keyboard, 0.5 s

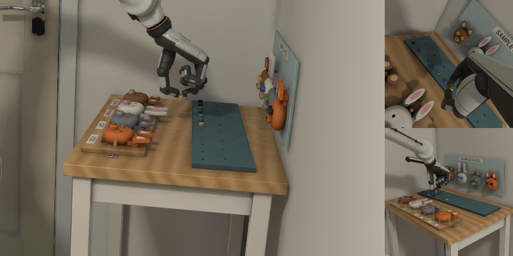R 3 395 1644, 0 100 0, 94 0 35, 0, tips 24 51 155, 26 79 156, 9 62 97, -14 58 86, -31 57 79. Base. Camera 460, 2 28 96, 100 -8 0

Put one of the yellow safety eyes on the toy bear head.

> a73 f1 w79 e2
